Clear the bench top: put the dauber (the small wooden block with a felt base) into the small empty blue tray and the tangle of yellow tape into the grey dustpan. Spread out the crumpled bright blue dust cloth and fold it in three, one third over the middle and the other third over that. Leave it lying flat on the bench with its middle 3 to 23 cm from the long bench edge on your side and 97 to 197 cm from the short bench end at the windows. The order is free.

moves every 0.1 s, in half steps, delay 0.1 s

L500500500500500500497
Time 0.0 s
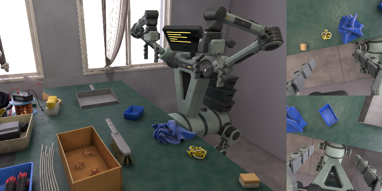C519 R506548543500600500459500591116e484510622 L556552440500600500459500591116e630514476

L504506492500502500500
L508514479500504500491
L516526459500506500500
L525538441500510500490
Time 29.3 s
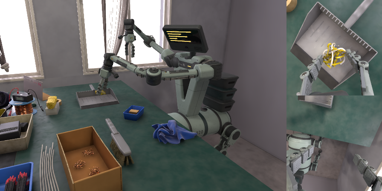C519 R469556644500600500459500591116e508534709 L425605580471596506522500598073e510568529

L500500500
L500502500
L500504500
L501506502
L501506502
L500508500
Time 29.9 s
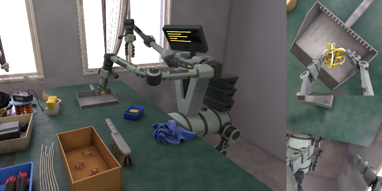C519 R469556644500600500459500591116e508534709 L425606580472596506522500598073e510568529

L498510501
L498510501
L498510501
L500510500
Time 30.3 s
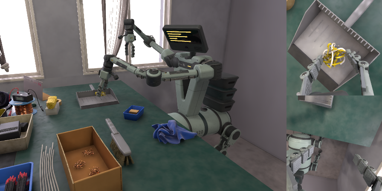C519 R469556644500600500459500591116e508534709 L425608580472596506522500598073e510569529

L501510502
L499510503
L498510501
L498510501
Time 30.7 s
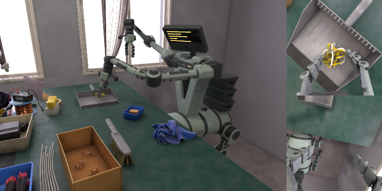C519 R469556644500600500459500591116e508534709 L424610581472596506522500598073e510570529

L498508501
L500508500
L500510500
L498510501
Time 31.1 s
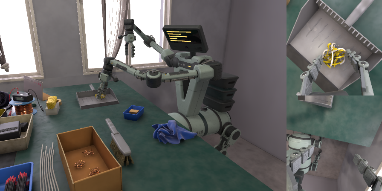C519 R469556644500600500459500591116e508534709 L424613581472596506522500598073e510571529

L499510503
L501510502
L500510500
L500500500
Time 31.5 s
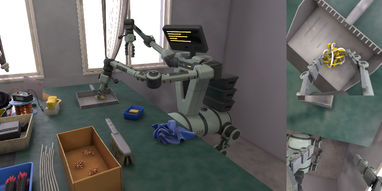C519 R469556644500600500459500591116e508534709 L424614581471596506522500598073e510573530

hold
hold
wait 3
L500500500500500500525
hold
